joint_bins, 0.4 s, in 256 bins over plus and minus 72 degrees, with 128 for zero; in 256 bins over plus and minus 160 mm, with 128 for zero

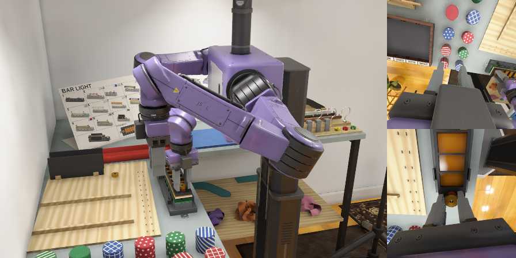R joints 94 -9 71 103 -67 -83 29, 263 131 918, 0 0 -100, -96 -29 0, 26. L joints 146 101 58 124 -21 -151 97, 349 421 1132, 0 0 -100, 10 -99 0, 32. Torso joints 819. Base. Camera 378 1251 1540, -13 -93 -36, -99 14 -1

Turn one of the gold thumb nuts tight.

133 126 125 128 130 135 167 53 128 129 128 128 128 128 128 87 129 128 128 128
